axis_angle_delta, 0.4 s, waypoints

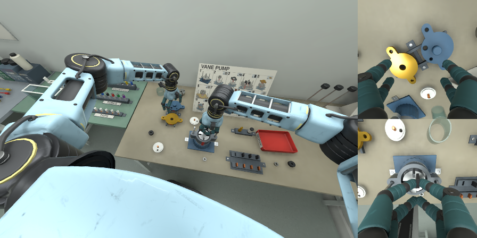R 423 -3 931, -1 0 -100, 19 -98 0, 0, tips 18 -7 130, 19 9 131, -19 4 130, -19 -6 130. L 542 235 881, 0 0 -100, 95 -31 0, 88, tips 19 52 131, 19 -52 131, -19 -53 131, -19 53 131. Base. Head 21 57. Camera 120 27 1442, 51 20 -84, 37 -93 0

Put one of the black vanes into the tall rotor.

right position: 0.0 -0.1 -1.5; rotation: 0.57 -0.82 0.07 0.4; thumb: 0.0 1.4 -0.7; index: 0.0 -2.3 -1.2; middle: 0.0 -2.1 -1.3; ring: 0.0 2.1 -1.2
left position: 0.0 0.0 0.0; rotation: 0.96 0.26 0.11 0.1; gripper: 8.8; thumb: 0.0 0.0 0.0; index: 0.0 0.1 0.0; middle: 0.0 0.0 0.0; ring: 0.0 0.0 0.0
base: 0.0 0.0 0.0
